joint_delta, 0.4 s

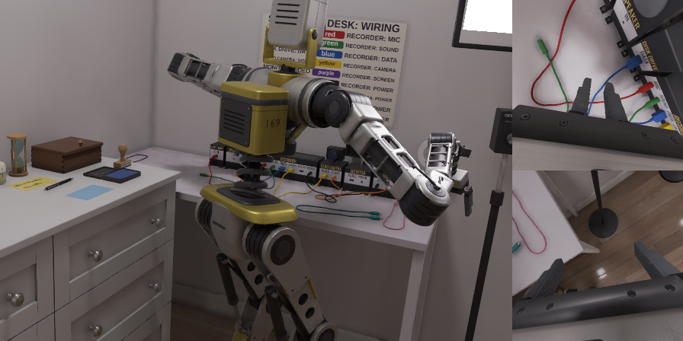R joints -8 59 6 132 53 -81 23, 385 -321 882, 46 8 -88, 17 -99 0, 110. L joints 62 101 -87 120 61 -71 108, 284 511 844, 7 33 -94, 98 -20 0, 22. Torso joints 390. Base. Camera -958 -1160 1346, 60 76 -26, 79 -60 8

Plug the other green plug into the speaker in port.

L500532468494496475639500 B500500500
